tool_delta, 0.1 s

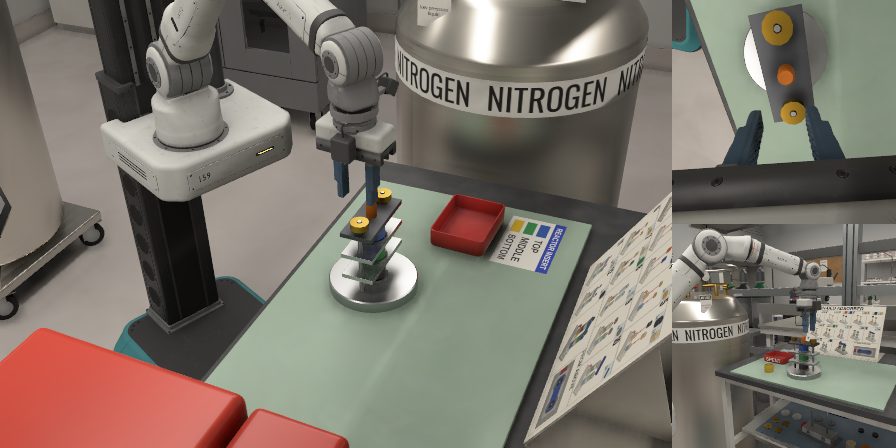R -1 688 1072, 0 100 1, 85 1 -53, 40. Base. Camera 900, -3 57 82, 100 5 0

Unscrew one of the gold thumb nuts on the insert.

R491507517500499516500 B500500500
